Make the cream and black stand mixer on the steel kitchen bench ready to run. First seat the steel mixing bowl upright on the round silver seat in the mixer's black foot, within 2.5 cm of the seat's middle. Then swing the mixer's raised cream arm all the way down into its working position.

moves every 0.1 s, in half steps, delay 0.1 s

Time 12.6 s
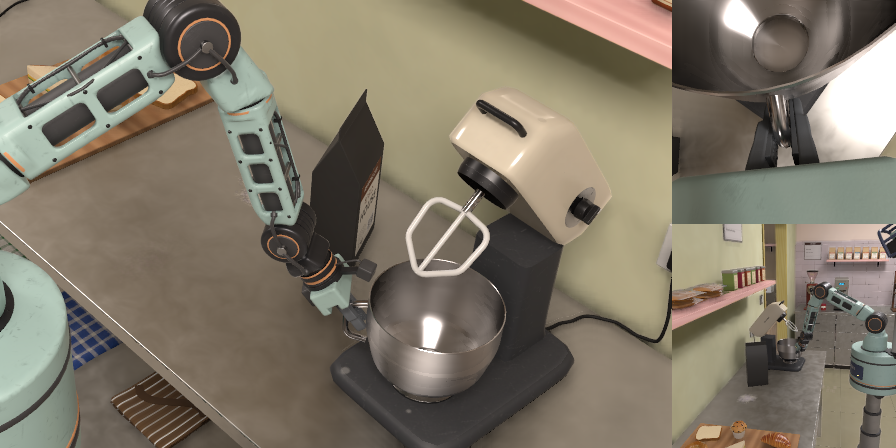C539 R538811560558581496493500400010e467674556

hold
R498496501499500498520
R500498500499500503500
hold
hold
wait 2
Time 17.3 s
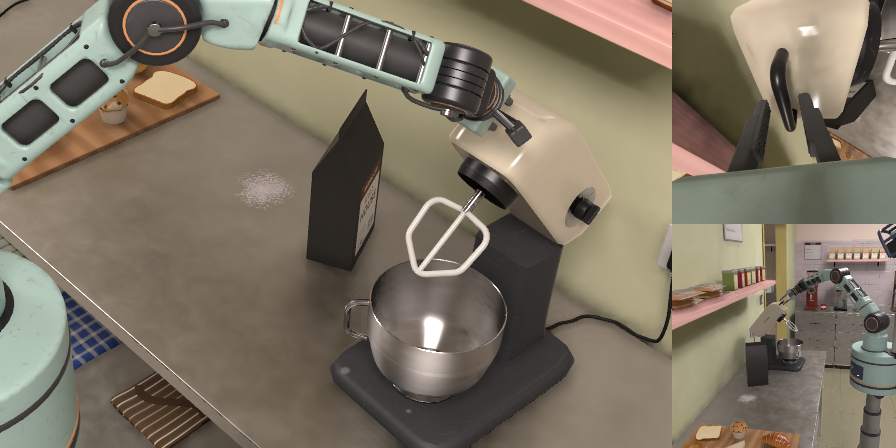C539 R577711574541563566453577457031e461651524

hold
hold
R497498499500500500469
hold
hold
hold
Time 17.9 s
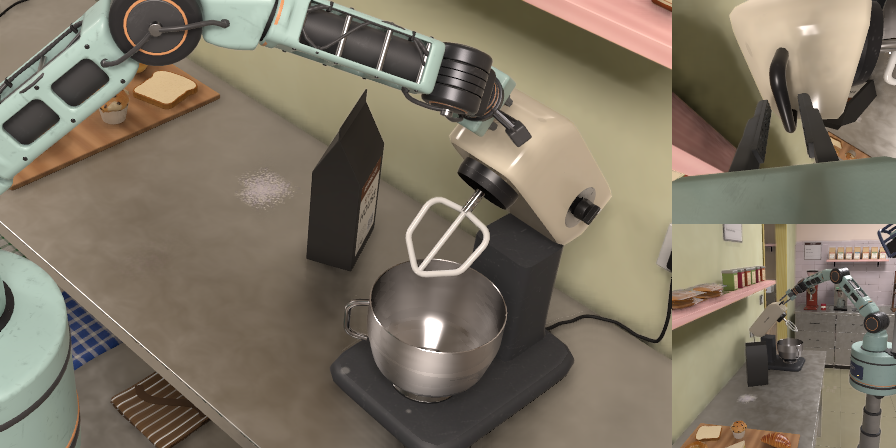C539 R577711575541563566453577456012e461651524

hold
R500494494
R498498488501500497500
R490502484503500497500
R478512474504500494500
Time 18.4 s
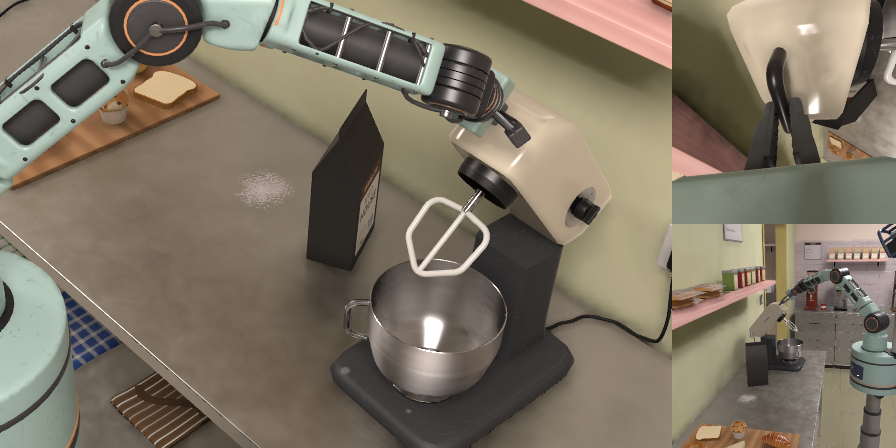C539 R577711575541562567453577457012e461651524

R463526462507500491500
R449542446509500488500
R439558437512500487500
R434570434512500487500
R436580434514500485500
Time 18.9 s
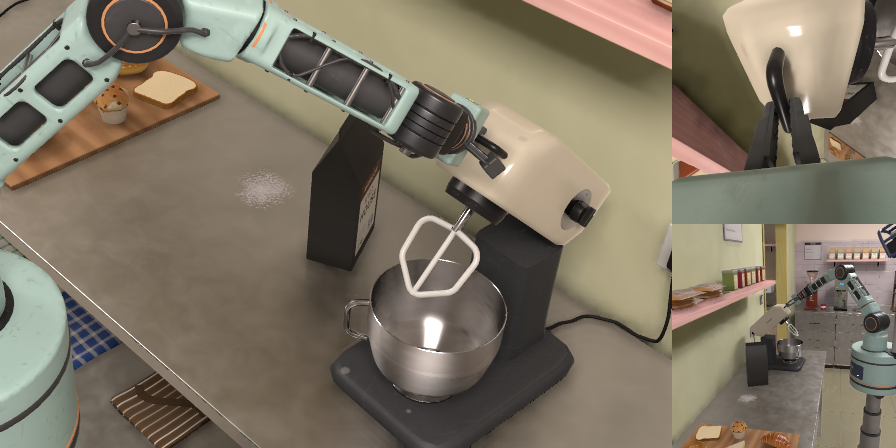C539 R569718567546554571459583463012e457646517

R439588437514500485500
R443592442514500485500
R449596446514500485500
R453602451514500485500
R459606455515502484500
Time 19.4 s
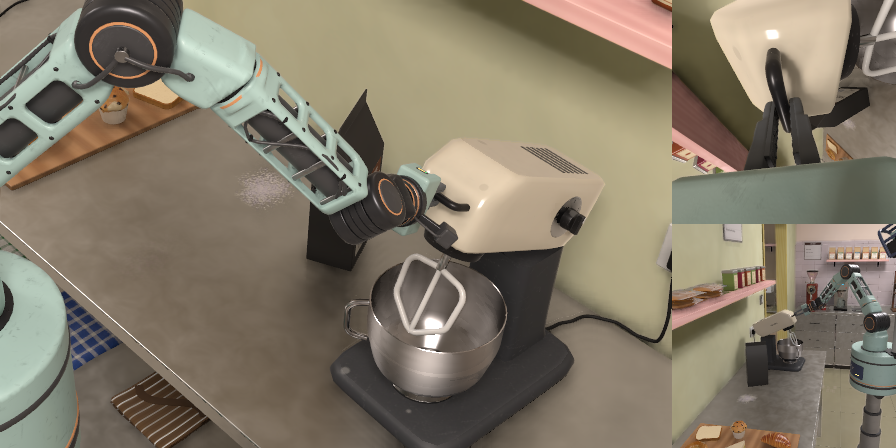C539 R557736556551541576470591472012e457646505

R463610460515502484500
R469608466514502486500
R475602473512500487500
R484584478511500490500
R490566484508500493500
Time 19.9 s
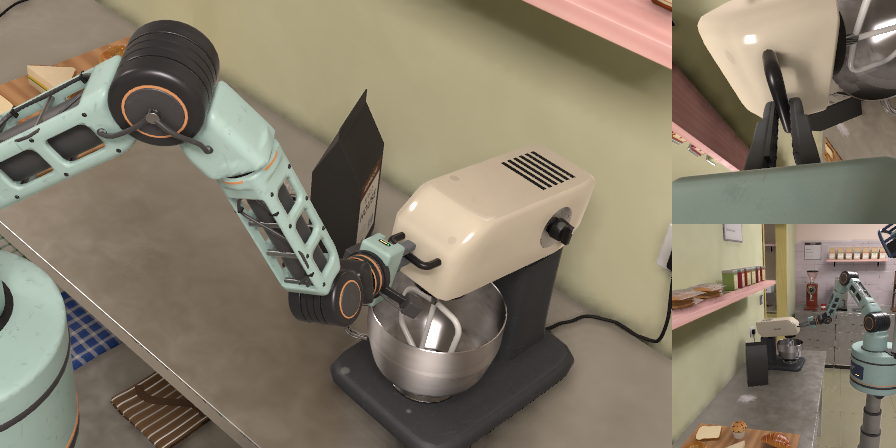C539 R549757549555526579481596481012e467658496

R494548489507500495500
R497536492505500496500
R500524494
R501512496
hold
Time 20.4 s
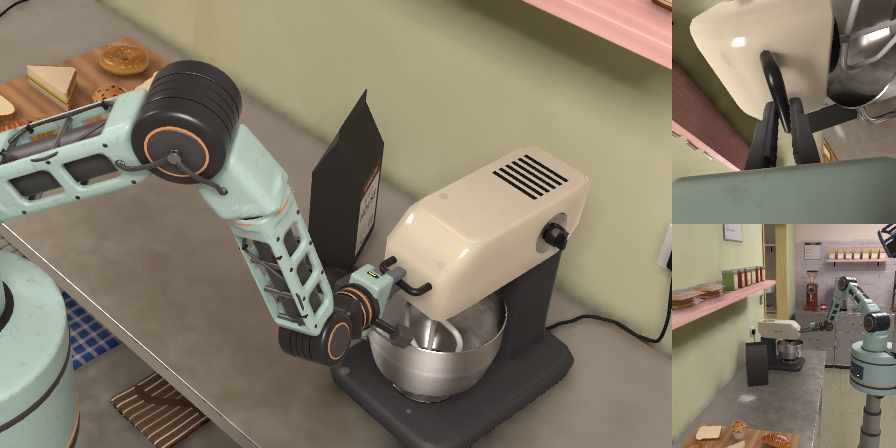C539 R548766548556521580484598485012e474668493

hold
R502502495500502500519
hold
hold
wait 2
R500500500
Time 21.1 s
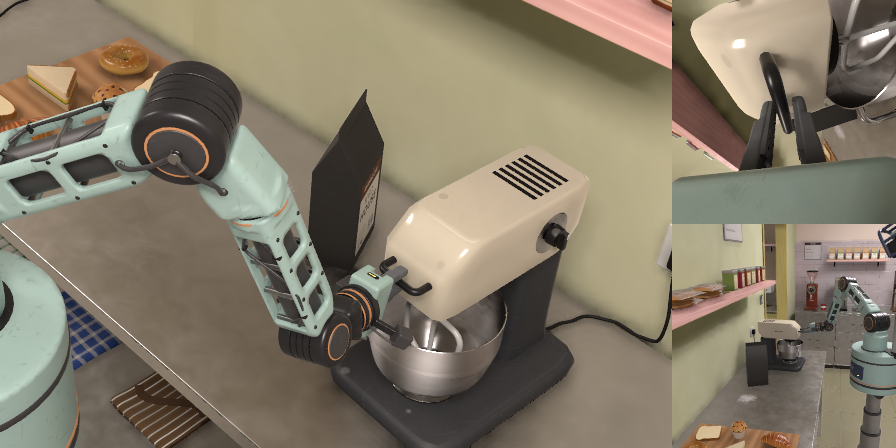C539 R548766547556521580484598485027e474668492

R497498499
R493498492
R486494479
R473484461499500503500
R462474446496500506500
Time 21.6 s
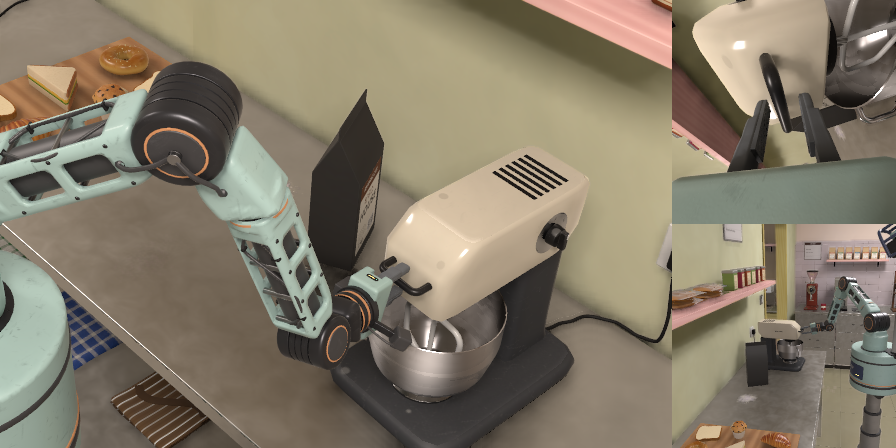C539 R547766546556521580484598485031e474668492

R452458430491500510500
R446446426486498515500
R449436429481498519500
R455434440478500523500
R468444456481500519500
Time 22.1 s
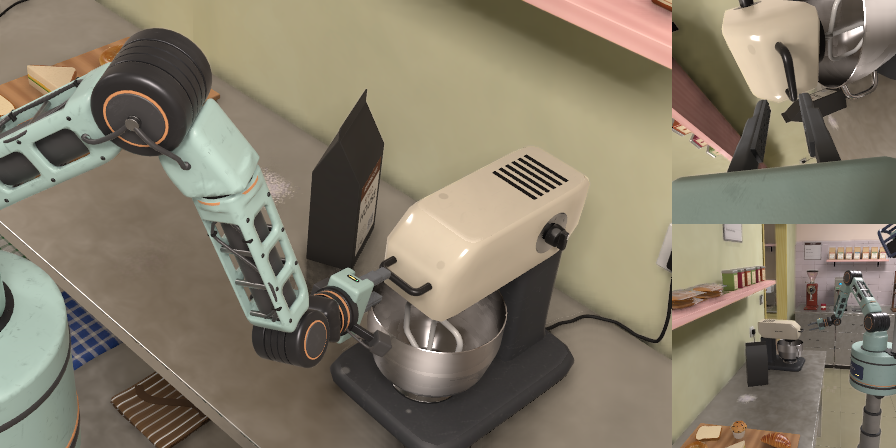C539 R538758533554531578477595479031e463655489

R479458471486500515500
R488478485493500509500
hold
hold
hold
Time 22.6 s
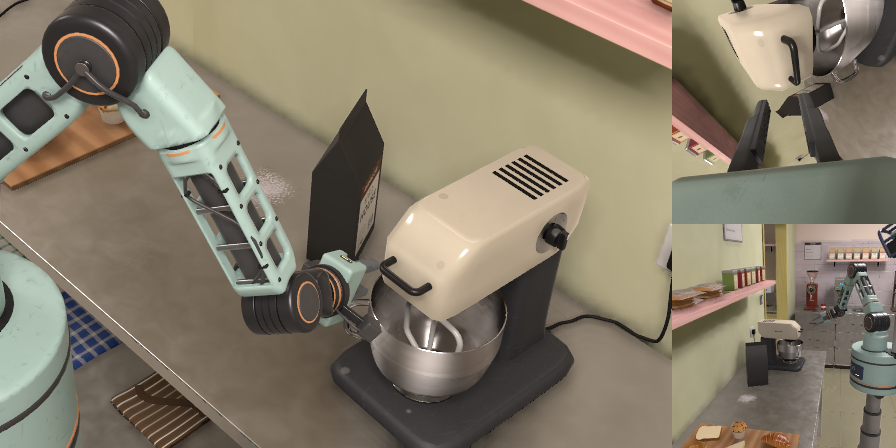C539 R533750527551543574467590470031e453644492

hold
hold
hold
hold
hold
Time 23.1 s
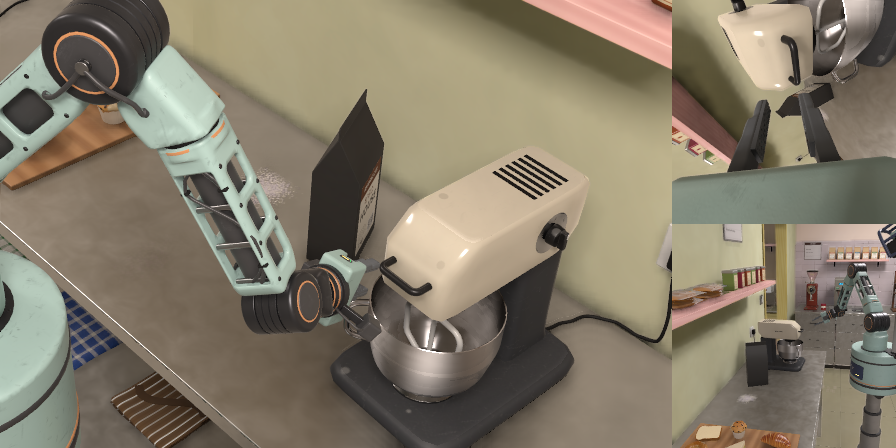C539 R533750527551543574467590470031e453644492

hold
hold
hold
hold
hold
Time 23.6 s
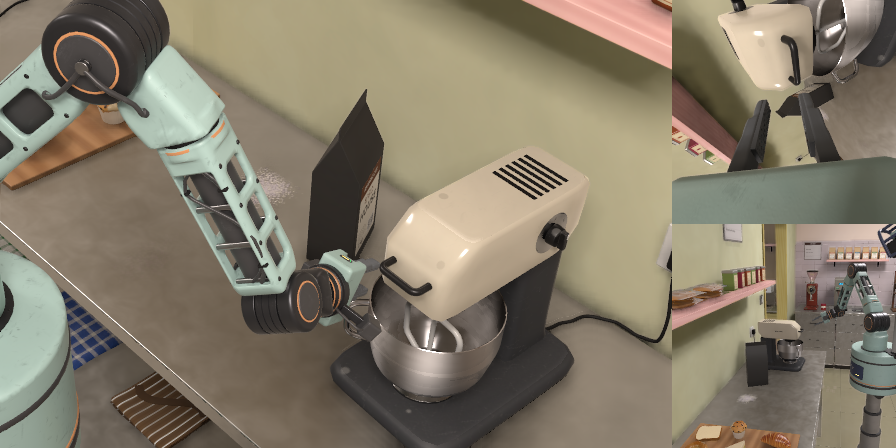C539 R533750527551543575467590470031e453644492

done
